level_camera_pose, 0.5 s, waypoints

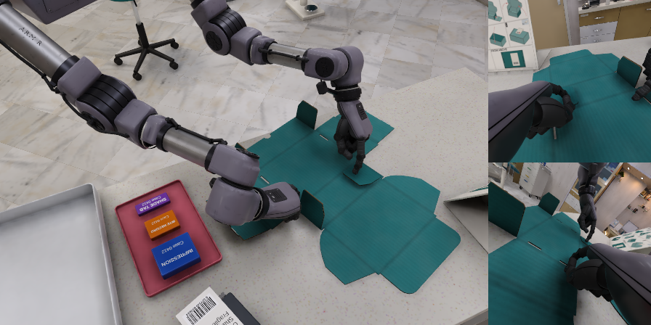R 34 725 472, 9 99 10, 82 -13 56, 0, tips 33 78 95, 26 109 122, 5 41 64, -11 37 59, -27 36 55. L 190 703 627, -38 91 -17, -69 -15 70, 0, tips 32 -78 94, 26 -108 121, 5 -40 64, -11 -37 59, -27 -36 55. Base. Camera 1487, -5 75 66, 100 6 0
R509681368509599510582487556000t500500500i500500500m500500500r500500500l500500500 L547676407462591483431485570000t500500500i500500500m500500500r500500500l500500500 B500500500

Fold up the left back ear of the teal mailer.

R507683368506600508583490555000i499493502l500499500 L555663414466594491431481570000i500498500m500500501l500501500
